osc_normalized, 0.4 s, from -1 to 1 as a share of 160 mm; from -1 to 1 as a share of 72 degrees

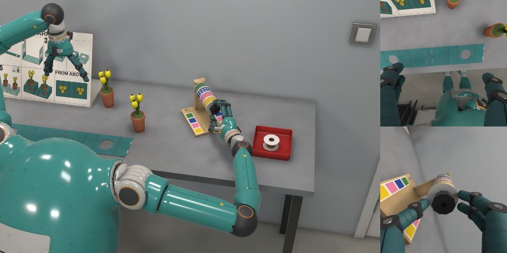R 563 -339 125, 78 63 0, 22 -27 94, 47, tips 0 -33 145, 12 31 147, -12 31 147. L 408 163 289, 0 0 -100, 0 -100 0, 126, tips 0 75 145, 12 -74 147, -12 -74 147. Base. Camera -768 -719 1272, 70 25 -66, 32 -95 -2

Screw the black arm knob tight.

[0.005, -0.008, -0.008, -0.229, -0.175, 0.000, 0.26, 0.000, 0.000, 0.000, 0.000, 0.000, 0.000, 0.000, 0.000, 0.000, 0.000, 0.000, 0.000, 0.000, 0.000, 0.000, -1.00, 0.000, 0.000, 0.000, 0.000, 0.000, 0.000, 0.000, 0.000, 0.000, 0.000, 0.000, 0.000]
